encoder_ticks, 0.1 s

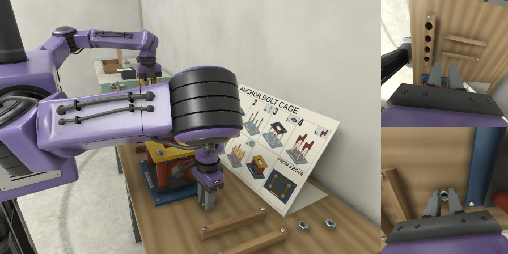R joints 110 39 43 111 78 62 -137, 447 -185 15, 0 0 -100, -6 100 0, 23. L joints 127 67 58 112 -43 -106 -21, 459 306 212, 0 0 -100, 100 -9 0, 20. Torso joints 744. Base. Camera 145 -677 538, 41 80 -43, 89 -46 -1
3304,2494,2537,3307,2936,2759,488,23,3490,2814,2713,3325,1561,841,1810,20,744,0,0,2048

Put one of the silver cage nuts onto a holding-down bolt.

3350,2510,2543,3331,2955,2795,465,0,3491,2815,2713,3327,1561,840,1811,20,744,0,0,2048
